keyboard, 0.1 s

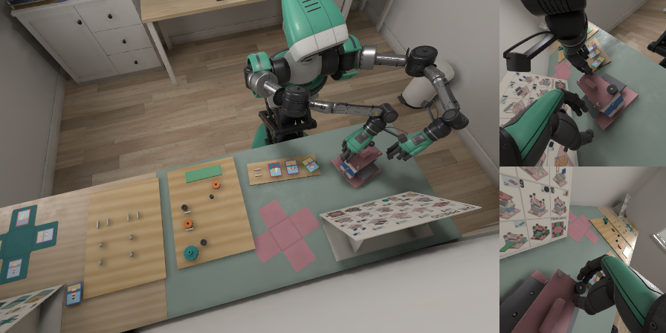R 392 898 470, 0 100 0, -82 0 -58, 28, tips 15 25 124, 24 68 125, 7 68 125, -10 41 62, -22 40 56. L 567 873 470, 1 100 0, 94 -1 34, 34, tips 16 -22 124, 24 -71 125, 6 -72 125, -10 -41 67, -21 -39 60. Base. Camera 1021, -3 90 43, 100 4 0

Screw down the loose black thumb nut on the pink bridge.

R> q12 little 0 0 1 L> x1
